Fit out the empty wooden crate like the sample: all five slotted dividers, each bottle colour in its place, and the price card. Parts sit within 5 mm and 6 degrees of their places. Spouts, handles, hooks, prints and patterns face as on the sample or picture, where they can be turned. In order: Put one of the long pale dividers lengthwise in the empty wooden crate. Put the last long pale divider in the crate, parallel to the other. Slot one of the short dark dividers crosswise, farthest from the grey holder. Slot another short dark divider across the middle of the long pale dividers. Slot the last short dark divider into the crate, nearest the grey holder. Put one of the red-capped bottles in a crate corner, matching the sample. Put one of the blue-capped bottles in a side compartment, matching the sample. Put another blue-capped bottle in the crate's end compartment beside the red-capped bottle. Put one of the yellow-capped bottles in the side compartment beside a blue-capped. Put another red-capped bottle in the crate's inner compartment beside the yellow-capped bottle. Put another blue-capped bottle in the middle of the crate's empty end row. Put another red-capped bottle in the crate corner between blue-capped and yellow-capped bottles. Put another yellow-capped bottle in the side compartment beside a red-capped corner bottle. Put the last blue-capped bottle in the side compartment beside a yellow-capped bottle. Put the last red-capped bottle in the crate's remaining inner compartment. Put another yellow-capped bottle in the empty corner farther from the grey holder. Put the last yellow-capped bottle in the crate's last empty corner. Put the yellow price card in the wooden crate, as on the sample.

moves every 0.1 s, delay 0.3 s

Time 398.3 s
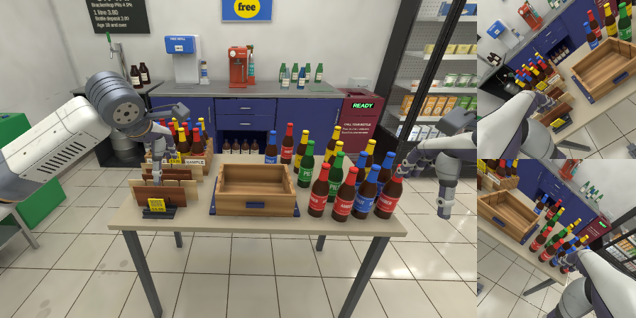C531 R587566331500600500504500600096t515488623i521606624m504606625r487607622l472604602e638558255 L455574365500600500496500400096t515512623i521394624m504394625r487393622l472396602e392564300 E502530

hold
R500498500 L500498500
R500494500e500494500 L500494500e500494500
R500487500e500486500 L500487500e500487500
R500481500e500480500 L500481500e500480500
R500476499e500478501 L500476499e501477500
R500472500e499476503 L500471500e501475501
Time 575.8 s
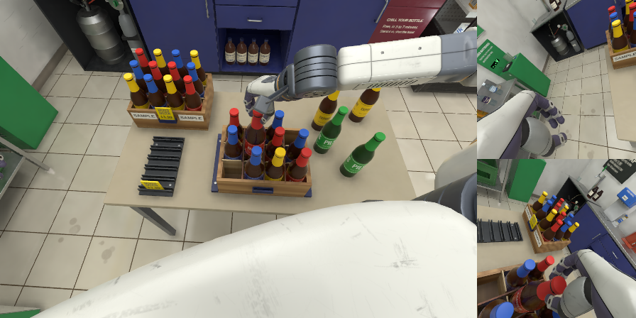C561 R514613344500600501437499578021t515528624i524565625m507563625r490543556l478542551e611549316 L368607303500600500551500414013t515467625i524439626m507439626r490460566l479461559e363553199 E480561

R500519500t502521493i498487496m499491496
R499510499t501507498i499496499m500497499
R499505499t500499500i500501500m500501500
Rt500497500i500503500m500503500
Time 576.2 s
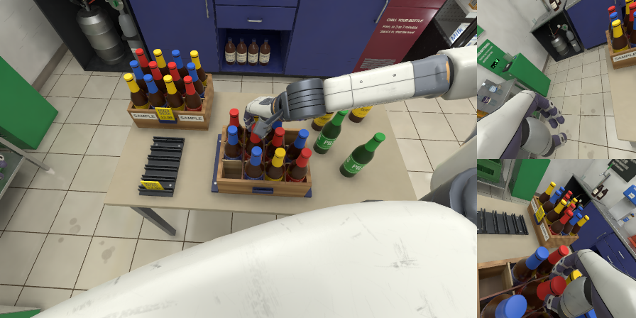C561 R514629344500600501436499577021t516528624i524565625m507563625r490543556l478542551e609554318 L368607302500600500551500414013t515467625i524439626m507439626r490460566l479461559e363553199 E480561

R500500499t500495500i500505500m500505500
Rt500494500i500507500m500508500r500499502l500499501
Rt500496500i500504500m500508500r500498506l501498505
Rt500499500r500499504l500499504
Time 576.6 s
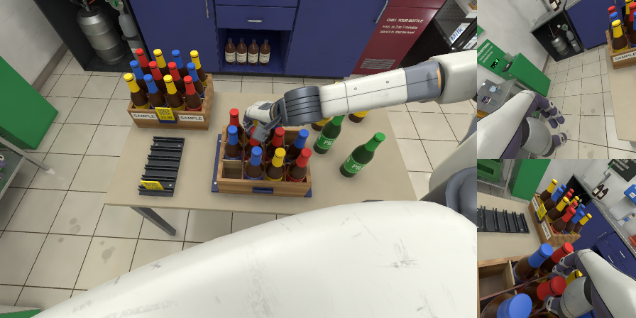C561 R513632344499600501436499577026t515526624i524567626m507566625r490543556l478542551e608555319 L368607303500600500551500414013t515467625i524439626m507439626r490460566l479461559e363553200 E480561

Rm500501500r500499503l500499503
Rm500498500r500498503l500500502
R501501500r500498504
Rl501500502
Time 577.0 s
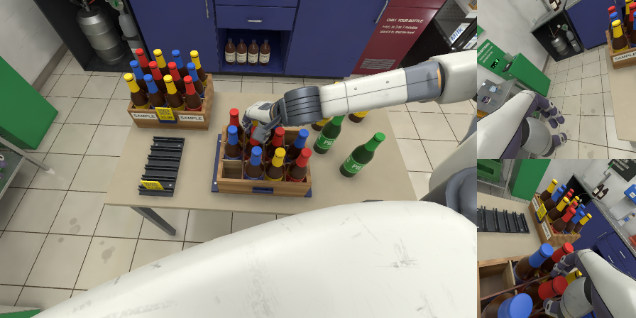C561 R513632344499600501436499577037t515521624i524572626m507574625r490541561l478540555e608555319 L368607303500600500551500414013t515467625i524439626m507439626r490460566l479461559e363553200 E480561

Rr500500502
Rr500501501l500500502
Rr500501501
R500496500t500499500m500501500l500500501
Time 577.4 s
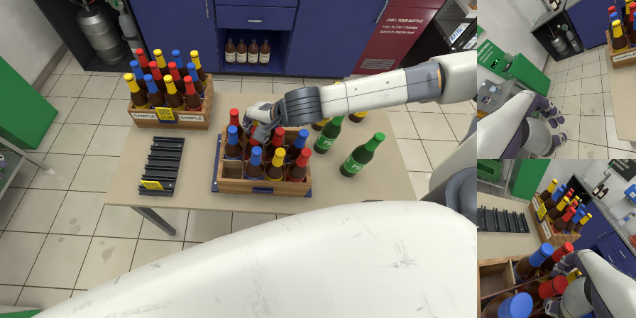C561 R514633344499600501436499577035t515522624i524572626m507572625r490539565l479540558e608556319 L368607303500600500551500414013t515467625i524439626m507439626r490460566l479461559e363553200 E480561

R500489500
R501477501t500498500i500502500m500503500l501499501
R503464502t500498500
R512463508500499500500
R526475517
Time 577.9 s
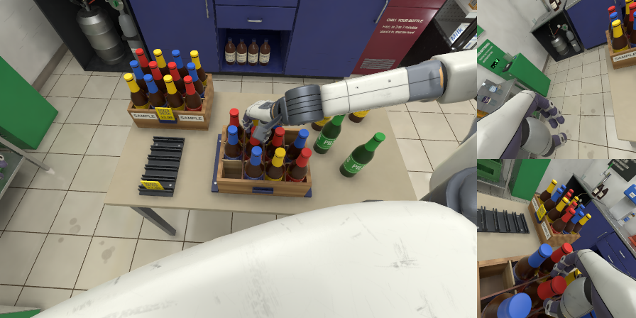C561 R514631344499600501437499577036t515521624i524572626m507572625r490540566l478540559e608555318 L368607303500600500551500414013t515467625i524439626m507439626r490460566l479461559e363553200 E480561

R537488525
R543496530
R544500530
R543502530
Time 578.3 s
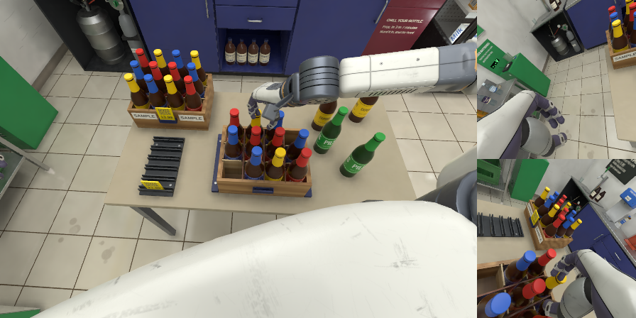C561 R521617349500600501436499577040t515519624i524574626m507575625r490540566l479539560e618549309 L368607303500600500551500414013t515467625i524439626m507439626r490460566l479461559e363553200 E480561

R543502530
R543502529
R543502529
R543502530
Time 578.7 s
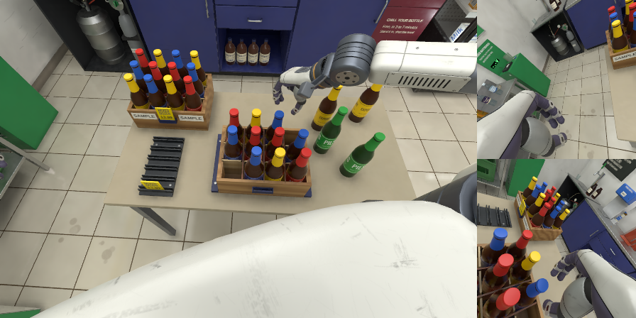C561 R537617360499600501436499577040t515519624i524574626m507575625r490540566l479539560e623549301 L368607303500600500551500414013t515467625i524439626m507439626r490460566l479461559e363553200 E480561

R543502530499499499500
R543502529
R542504529
R541506528
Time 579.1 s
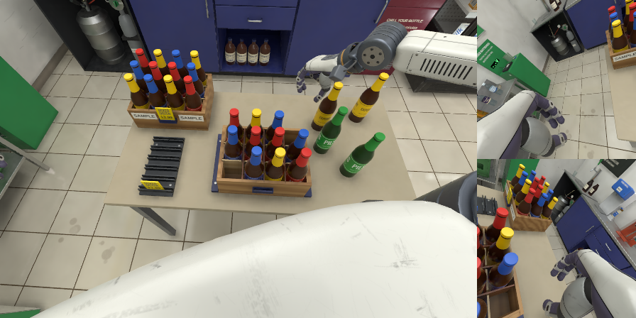C561 R558618374499600501436499577040t515519624i524574626m507575625r490540566l479539560e626549296 L368607303500600500551500414013t515467625i524439626m507439626r490460566l479461559e363553200 E480561

R539508526e495498509 Le499500500
R532509522
R523507517
R514507509
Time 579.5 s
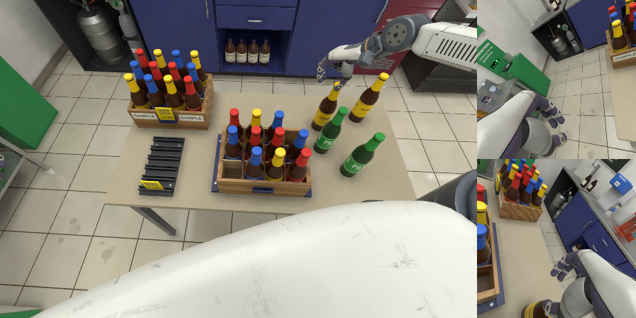C561 R574619385500600500435500576040t515519624i524574626m507575625r490540566l479539560e626549297 L368607303500600500551500414013t515467625i524439626m507439626r490460566l479461559e363553200 E480561

R508504505
hold
hold
hold
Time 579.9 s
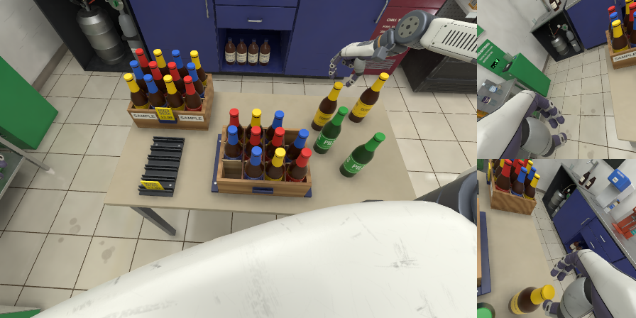C561 R584622392500600500435500576040t515519624i524574626m507575625r490540566l479539560e623549301 L368607303500600500551500414013t515467625i524439626m507439626r490460566l479461559e363553199 E480561

hold
R500508500m500499500
R500516500t500504500i499495500m500495500
R500521500t500507499i499496499m500497499l500500499
R500522501t500504500i500495500m500496500
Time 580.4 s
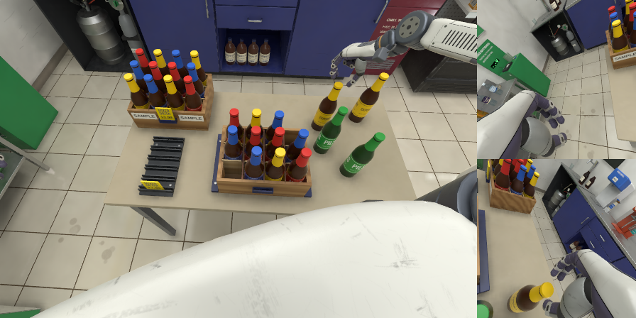C561 R585623393500600500435500576040t515519624i524574626m507575625r490540566l479539560e623549301 L368607303500600500551500414013t515467625i524439626m507439626r490460566l479461559e363553200 E480561

R500519500t500503500i500495500m500495500
R500513500t500502500
R500506500t500503500i500495500m500495500l500500501
R500503499t500503500i500499500m500495500
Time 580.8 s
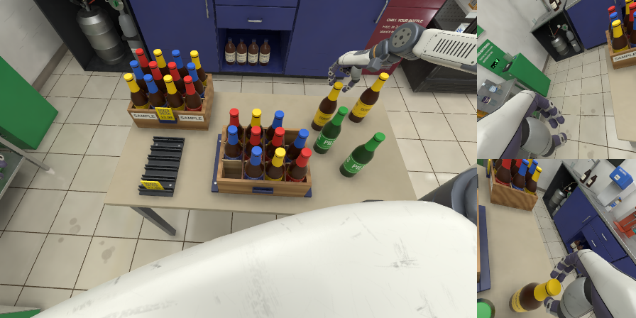C561 R585632393500600500435500576030t515524624i524569625m507570625r490540566l479539559e621552304 L368607303500600500551500414013t515467625i524439626m507439626r490460566l479461559e363553200 E480561

R501502500t500503500m500498500
Rt500505499i499496499m500498499l500500499
Rt501515496i499490497m499493497r500500497l501500497
Rt502525492i498485496m499488495
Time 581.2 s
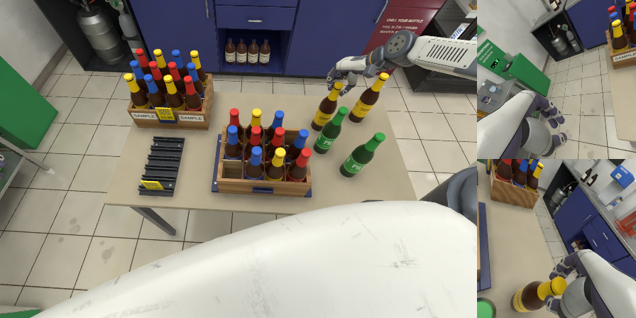C561 R585634393500600500435500576024t515526624i524566626m507565625r490540566l478539560e621552305 L368607303500600500551500414013t515467625i524439626m507439626r490460566l479461559e363553200 E480561

Rt502525491i498485495m499488495r500500497l501501497
Rt503526491i498485495m500487495r500500497l501501497
R500500499
R500495500r500500497l500500498
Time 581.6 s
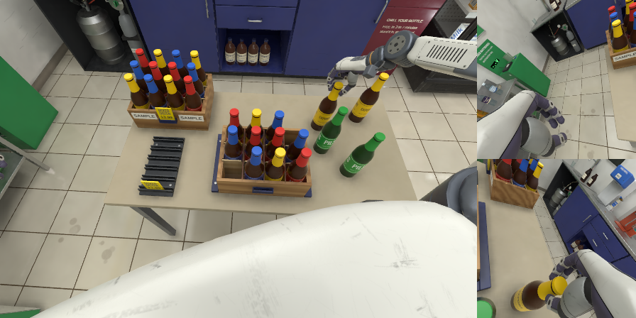C561 R585634393500600500435500576021t515529624i524565625m506564625r490540563l479539557e621552305 L368607303500600500551500414013t515467625i524439626m507439626r490460566l479461559e363553200 E480561

R500488500r500500497l500500498
R499473500500499500500
R497459498t503526490r500501497l500501498
R491450492501499500500
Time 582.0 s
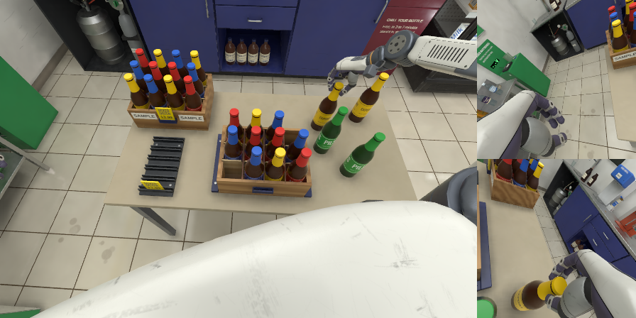C561 R585634392500600500435500576021t515528624i524564625m506564625r490540560l479540554e621552304 L368607303500600500551500414013t515467625i524439626m507439626r490460566l479461559e363553199 E480561

R485451486500499500500
R477457479500498500500r500501499l500501499
R472467474
R467475469500499501500
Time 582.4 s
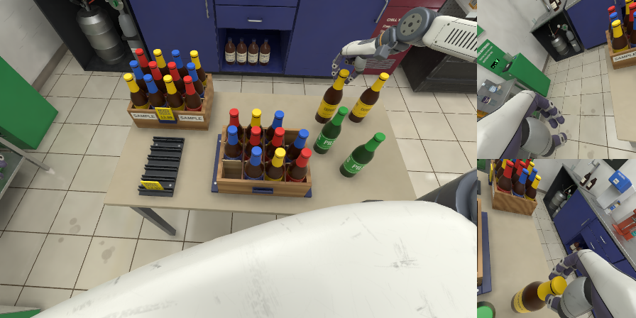C561 R583618390500600500434500575020t515529624i525564625m507564625r490541557l479541552e624549300 L368607303500600500551500414013t515467625i524439626m507439626r490460566l479461559e363553199 E480561

R464481467500499501500r499501499
R463485465500498500500
R463487466
R465488467
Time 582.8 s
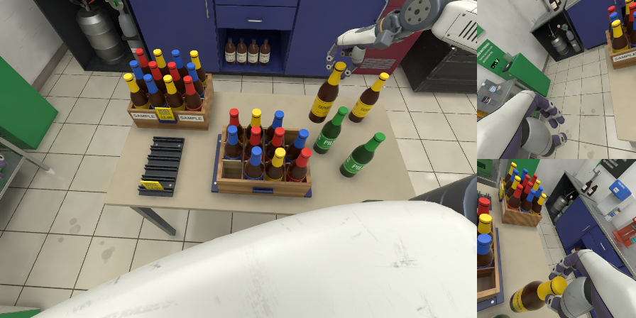C561 R570605379500600500433500574020t515529624i525564625m507564625r490542556l478542551e628548292 L368607302500600500551500414013t515467625i524439626m507439626r490460566l479461559e363553199 E480561

R469490471499499501500
R475497476
R481504482500499500500
R489508490500499500500
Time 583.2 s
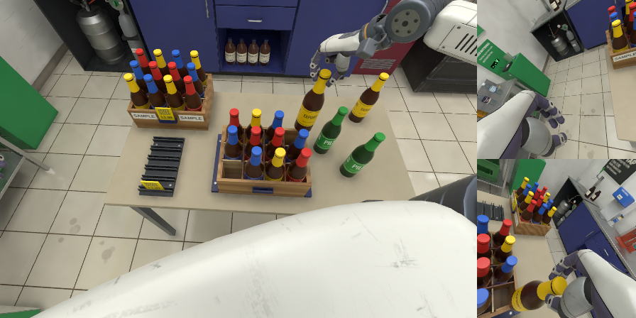C561 R554600364500600500431500573020t515529624i525564625m507564625r490542556l478542551e630548289 L368607303500600500551500414013t515467625i524439626m507439626r490460566l479461559e363553199 E480561

R496507496
R499504499
hold
R500498500
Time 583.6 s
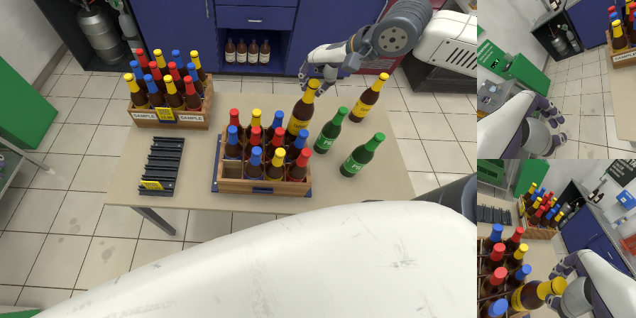C561 R549603359500600500431500572020t515529624i525564625m507564625r490542556l478542551e629548290 L368607303500600500551500414013t515467625i524439626m507439626r490460566l479461559e363553199 E480561

hold
hold
hold
hold
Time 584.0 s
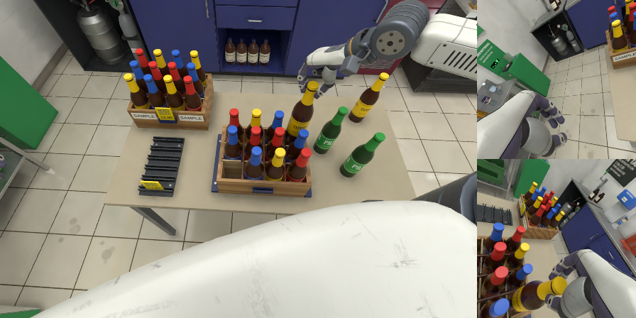C561 R549604359500600500431500572020t515529624i525564625m507564625r490542556l478542551e629548290 L368607303500600500551500414013t515467625i524439626m507439626r490460566l479461559e363553199 E480561

hold
hold
R499503499
R499509499501500500500
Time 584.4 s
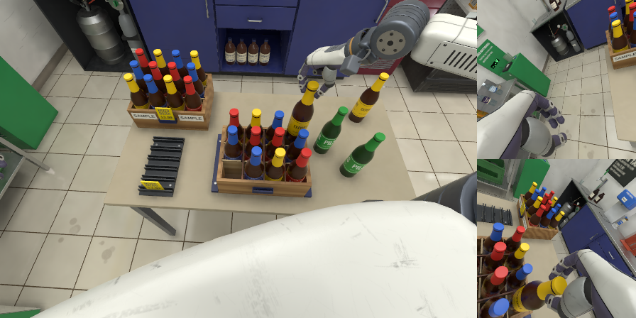C561 R549604359500600500431500572020t515529624i525564625m507564625r490542556l478542551e629548290 L368607303500600500551500414013t515467625i524439626m507439626r490460566l479461559e363553199 E480561

R499516500
R499521500
R500528500
R500535499t504526490i497485495r500501500
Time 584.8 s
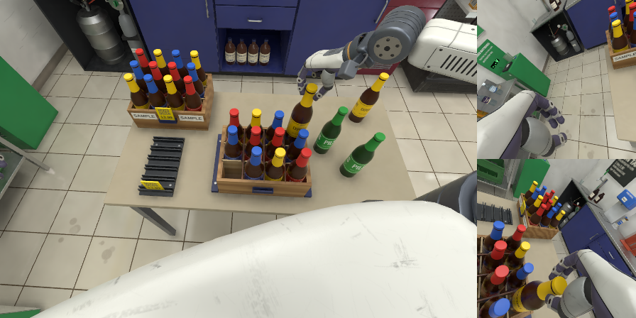C561 R549607359500600501431499572020t515529624i525564625m507564625r490542556l478542551e629548290 L368607303500600500551500414013t515467625i524439626m507439626r490460566l479461559e363553199 E480561

R500538499
R500535499
R500527499
R500519499t502520494i498488497m499490496
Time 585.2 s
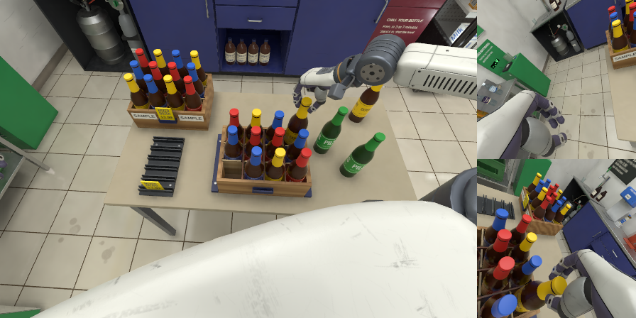C561 R548622359500600501430500572020t516529624i524564625m507564625r490543556l478542551e628550293 L368607303500600500551500414013t515467625i524439626m507439626r490460566l479461559e363553199 E480561

R499510500t501507498i499496499m500496499
R499505499t500499500i500501500m500501500
Rt500497500i500503500m500503500
R500500499500500499500t500496500i500505500m500505500
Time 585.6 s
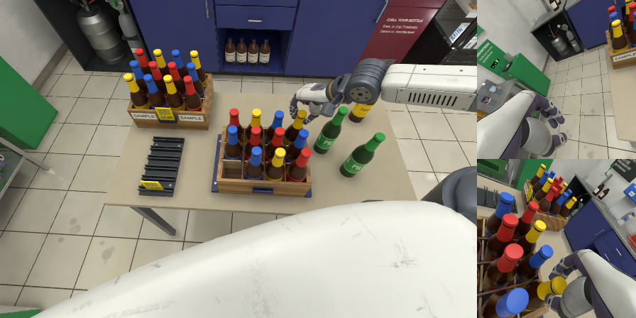C561 R548632359500600501430500572021t516528624i524565626m506564625r490543556l478542551e626551295 L368607303500600500551500414013t515467625i524439626m507439626r490460566l479461559e363553199 E480561

Rt500494500i500507500m500507500r500498503l501498502
Rt499496500i500504499m500506499r500497504l501497503
Rm500503500r500498506l500498505
Ri499500500
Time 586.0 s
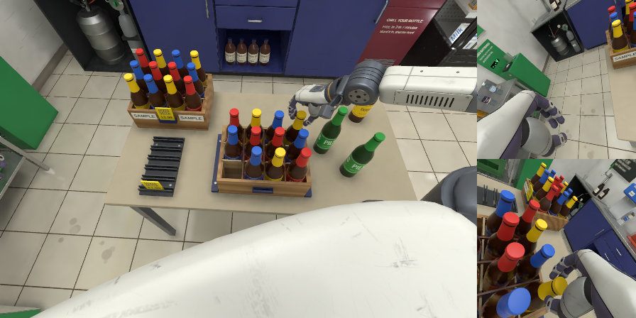C561 R548632359501600501431500572031t516524624i524570626m506570625r490542557l478541552e626551297 L368607303500600500551500414013t515467625i524439626m507439626r490460566l479461559e363553200 E480561

R500496500l500500502
R500488500r500500502l501500502
R502476501t500497500i500503500m500502500r500500502
R505463502r500500502l501500502
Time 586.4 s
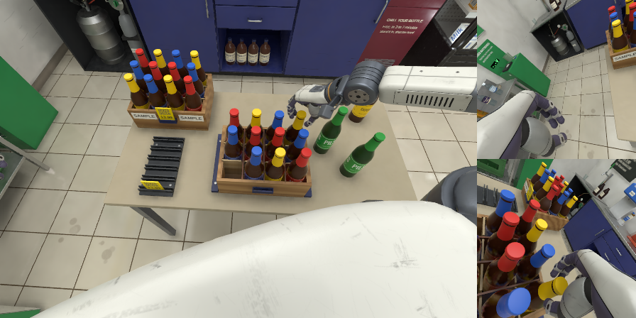C561 R548632359501600501431500572036t515521624i524572625m506573625r490540562l478539556e626551297 L368607303500600500551500414013t515467625i524439626m507439626r490460566l479461559e363553200 E480561

R515463508500502500500r500500502l500500502
R530475517500507500500r500500502
R542490524500511500500
R546498527500512501500
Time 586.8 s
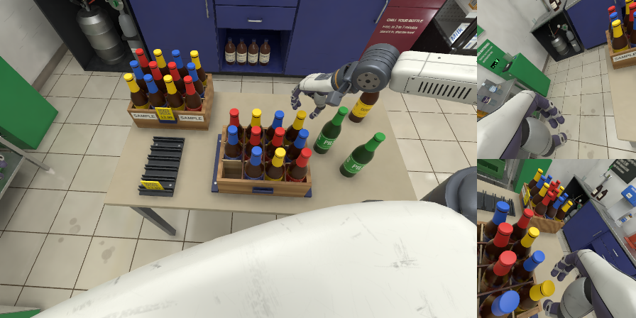C561 R550621360501600501431500572040t515519624i524575625m506574625r490540564l479539558e628550293 L368607303500600500551500414013t515467625i524439626m507439626r490460566l479461559e363553200 E480561

R548501528499512501500
R547502527500512500500
R547502526500512499500
R547502526500512499500
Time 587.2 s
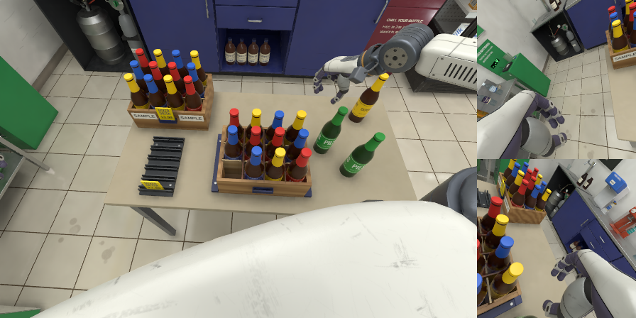C561 R570616371500600501444499583041t515519624i524575625m506575625r490540566l478539559e630548287 L368607303500600500551500414013t515467625i524439626m507439626r490460566l479461559e363553200 E480561

R546502527500511500500
R547502527500511500500
R546502527500511500500
R547502527500511500500
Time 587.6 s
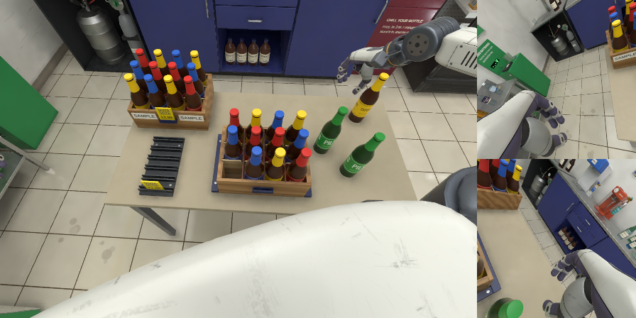C561 R587617381500600500457500591041t515519624i524575625m506575625r490540566l478539559e631548287 L368607303500600500551500414013t515467625i524439626m507439626r490460566l479461559e363553200 E480561

R547503527500511500500
R546505526501511499500
R542508524501511499500e490501520 Le499500500
R535510520500510500500
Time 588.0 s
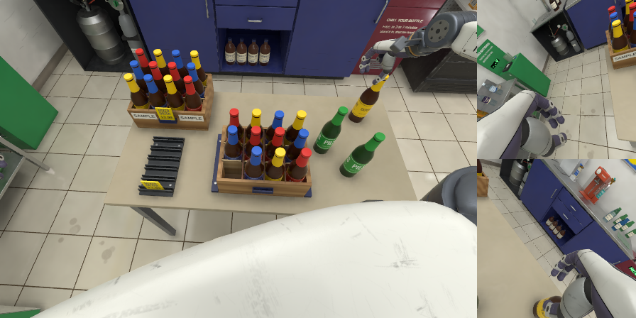C561 R607618393499600500472500596041t515519624i524575625m506575625r490540566l478539559e629549291 L368607303500600500551500414013t515467625i524439626m507439626r490460566l479461559e363553200 E480561

R526507516500508500500
R517507509500505499500
R509504505
hold
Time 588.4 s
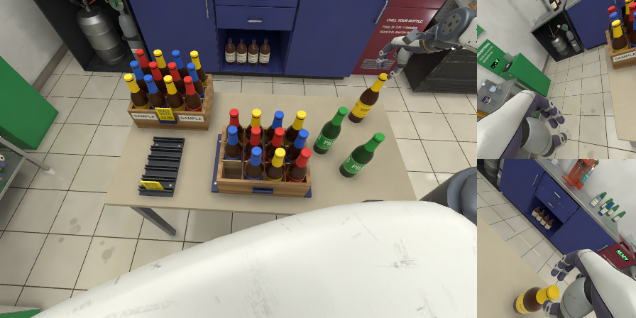C561 R624622402499600499488500599041t515519624i524575625m506575625r490540566l478539559e624551301 L368608303500600500551500414013t515467625i524439626m507439626r490460566l479461559e363554199 E480561

R501500500
R500500500500501500500
hold
R500500500
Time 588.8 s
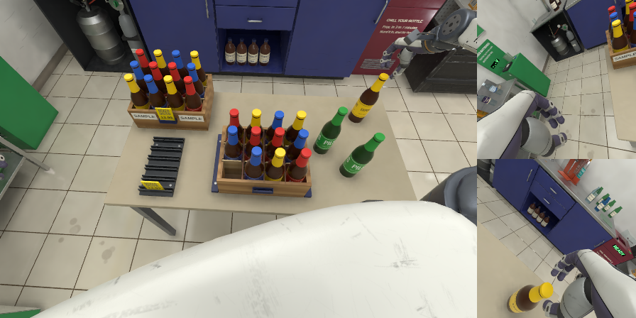C561 R627623404500600500490500599041t515519624i524575625m506575625r490540566l478539559e623552302 L368608303500600500551500414013t515467625i524439626m507439626r490460566l479461559e363554200 E480561

hold
R500504500t500501500i500499500m500499500
R500511500
R500518500t500505500i500495500m500495500
R500522500
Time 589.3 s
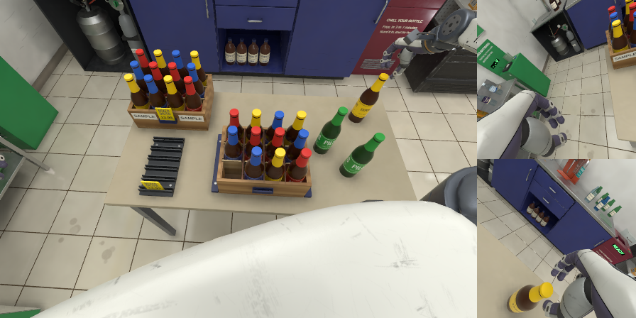C561 R627623404500600500491500600041t515519624i524575625m506575625r490540566l478539559e623552302 L368608303500600500551500414013t515467625i524439626m507439626r490460566l479461559e363554200 E480561

R499521501t500504500i500495500m500495500
R500516500t500503500i500495500m500495500
R500510500t500503500i500495500m500495500
R500505500t500503500i500495500m500495500
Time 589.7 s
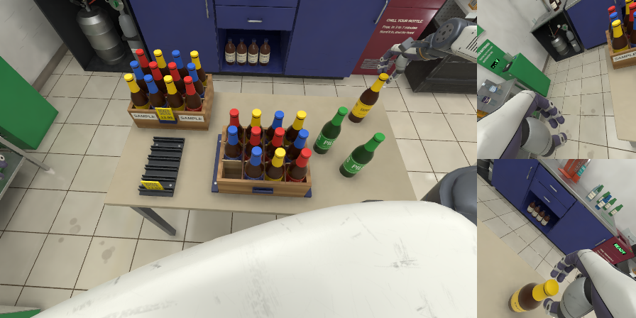C561 R627630404500600500491500600034t515522624i524571625m506571625r490540566l478539559e621554304 L368608303500600500551500414013t515467625i524439626m507439626r490460566l479461559e363554200 E480561

R500502500t500503500i500500499m500494500
Rt500499500i500499500m500499500
Rt501510498i499494499m500496498r500500499l501500499
Rt502521494i499489497m500491495r500500497l501500497
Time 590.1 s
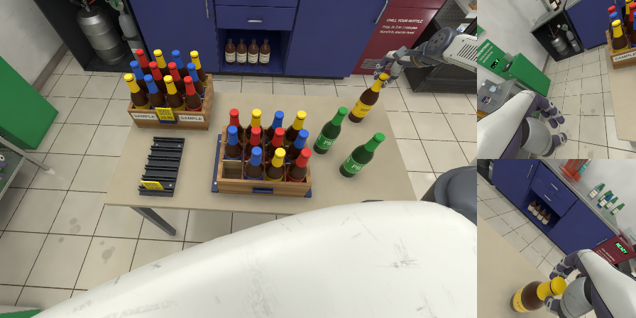C561 R627634404500600500491500600025t515525624i524566626m506565626r490540566l478539559e620556305 L368608303500600500551500414013t515467625i524439626m507439626r490460566l479461559e363554200 E480561

hold
Ri499489497m499490496r500500497
R500501500m499491497r500500497l501501497
R500498500
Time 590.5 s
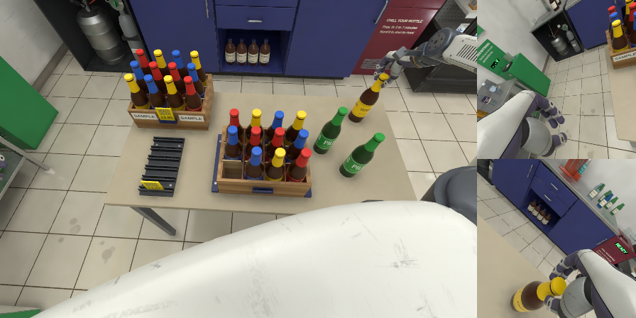C561 R627634404500600500491500600022t515527624i524565625m506564625r490540565l479539558e620556305 L368608303500600500551500414013t515467625i524439626m507439626r490460566l479461559e363554200 E480561

R500492500t502521494i498489497m500490497r500500497
R500479500t502522493i498488496m500490496r500501497l500500498
R500462500t502525491i497487495m500489495l500500498
R499448500t502527490i497485495m499487494r500501497l500500498
